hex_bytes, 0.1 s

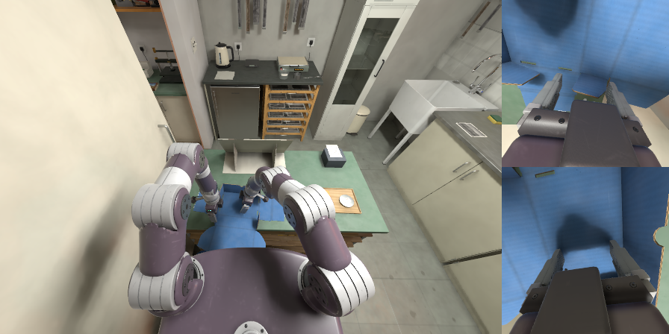R -38 905 451, -26 97 3, 10 0 100, 89. L -182 860 381, -1 100 -5, -11 -5 -99, 84. Base. Head 0 52. Camera 1793, 0 78 62, 100 0 0

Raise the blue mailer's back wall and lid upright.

8008008008008008001017FC7C27D081880B8001B3800800800800800
